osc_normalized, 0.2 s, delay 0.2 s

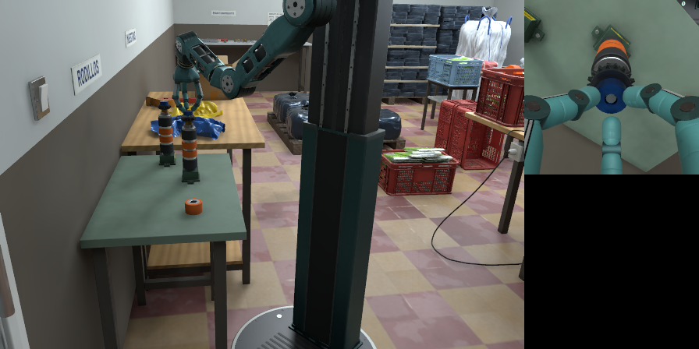R 42 -566 285, 0 0 -100, 47 88 0, 25, tips 0 -21 153, 18 10 152, -18 10 152. Base. Camera 1015 725 636, -68 -64 -36, -69 73 2

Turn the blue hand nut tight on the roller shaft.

[0.002, 0.002, -0.026, -0.001, -0.009, -0.573, 0.66, 0.000, 0.000, 0.000, 0.000, 0.000, 0.000, 0.000, 0.000, 0.000, 0.000, 0.000, 0.000]
